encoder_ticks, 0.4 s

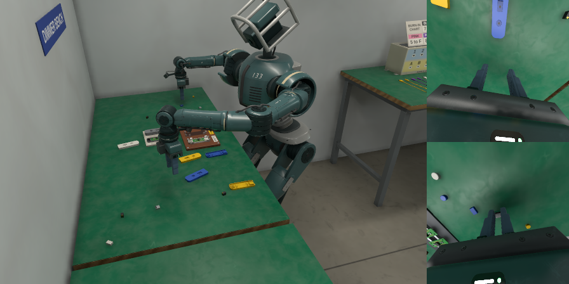R joints 109 123 -106 114 -99 94 15, 202 -560 834, 0 0 -100, -38 -93 0, 13. L joints 94 28 -92 69 -87 91 -140, 573 173 892, 0 0 -100, 1 100 0, 43. Torso joints 302. Base. Camera 906 1101 1560, -41 -76 -50, -87 49 -2
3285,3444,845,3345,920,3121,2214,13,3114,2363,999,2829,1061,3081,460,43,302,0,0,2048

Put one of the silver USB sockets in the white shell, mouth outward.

3307,3301,854,3407,978,3157,2405,8,3114,2363,999,2829,1061,3080,460,43,302,0,0,2048
